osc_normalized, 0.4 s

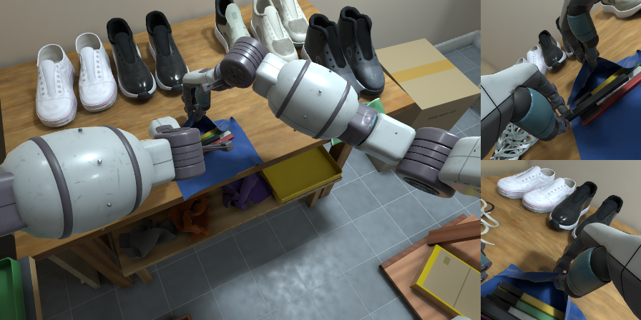R 767 58 818, -6 21 -98, 97 24 -1, 0, tips 21 51 152, 30 68 155, 6 65 153. L 659 168 823, 16 9 -98, -99 -3 -16, 6, tips 22 -45 153, 30 -72 154, 6 -70 155. Base. Camera 169 221 1495, 50 -25 -83, -43 -90 1

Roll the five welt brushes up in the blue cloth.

[0.000, 0.000, 0.000, 0.000, 0.000, 0.000, 1.00, 0.000, 0.000, 0.000, 0.000, 0.000, 0.000, 0.000, 0.000, 0.000, 0.069, -0.145, -0.059, 0.010, -0.006, 0.060, 1.00, 0.000, 0.000, 0.000, 0.000, 0.000, 0.000, 0.000, 0.000, 0.000, 0.000, 0.000, 0.000]
